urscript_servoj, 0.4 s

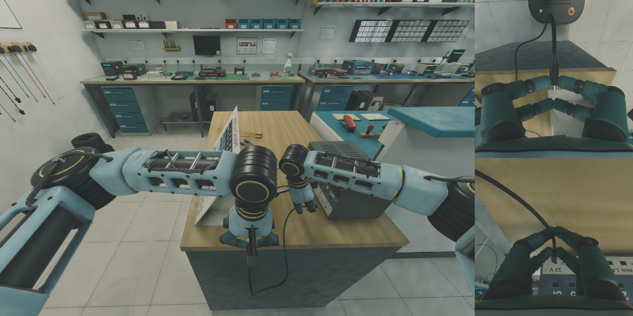R joints 91 39 -98 97 78 -99 53, 492 -217 882, 2 -33 -94, 100 8 -1, 0, tips 18 -3 132, 19 7 132, -19 9 131, -19 -9 131. L joints 94 15 -82 114 94 -98 9, 333 -20 969, 5 0 -100, 0 100 0, 5, tips 19 11 108, 19 -11 108, -19 -6 107, -19 6 107. Torso joints 641. Base. Camera 142 2 1356, 80 2 -60, 2 -100 0
servoj([1.5853, 0.6729, -1.7033, 1.6930, 1.3665, -1.7254, 0.9324]) # right
rq_move(255) # right
set_thumb([0.018, -0.003, 0.132]) # right
set_index([0.019, 0.007, 0.132]) # right
set_middle([-0.019, 0.009, 0.131]) # right
set_ring([-0.019, -0.009, 0.131]) # right
servoj([1.6341, 0.2678, -1.4270, 1.9969, 1.6383, -1.7046, 0.1634]) # left
rq_move(243) # left
set_thumb([0.019, 0.011, 0.108]) # left
set_index([0.019, -0.011, 0.108]) # left
set_middle([-0.019, -0.006, 0.107]) # left
set_ring([-0.019, 0.006, 0.107]) # left
set_torso([0.641])
set_base([0.000, 0.000, 0.0000])

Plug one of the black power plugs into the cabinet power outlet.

servoj([1.5688, 0.6977, -1.7148, 1.6812, 1.3401, -1.7038, 0.9231]) # right
rq_move(254) # right
set_thumb([0.018, 0.015, 0.122]) # right
set_index([0.019, -0.020, 0.116]) # right
set_middle([-0.019, -0.014, 0.118]) # right
set_ring([-0.019, 0.014, 0.118]) # right
servoj([1.6334, 0.2688, -1.4266, 1.9971, 1.6388, -1.7042, 0.1624]) # left
rq_move(255) # left
set_thumb([0.019, 0.008, 0.106]) # left
set_index([0.019, -0.006, 0.105]) # left
set_middle([-0.019, -0.003, 0.105]) # left
set_ring([-0.019, 0.003, 0.105]) # left
set_base([0.000, 0.000, 0.0002])
